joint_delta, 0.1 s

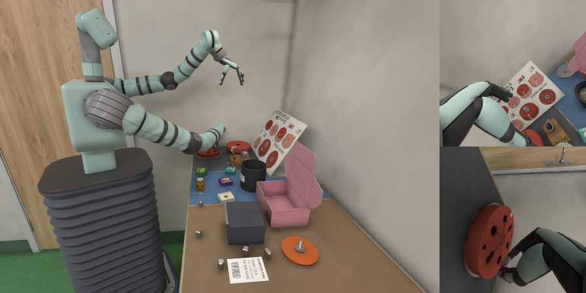R joints 60 5 -42 48 99 -56 -99, 576 115 63, 60 37 -71, -53 85 0, 10, tips 13 23 104, 13 53 106, 6 37 54. L joints 100 7 -25 56 82 -123 73, 564 -79 441, 0 0 -100, -94 34 0, 81, tips 13 10 103, 18 -89 104, 3 -90 105. Torso joints 316. Base. Camera 29 -917 509, 46 81 -36, 87 -49 0

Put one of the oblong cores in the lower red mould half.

R506510488523484502552490t501508498i501492498m500500500 B500500500
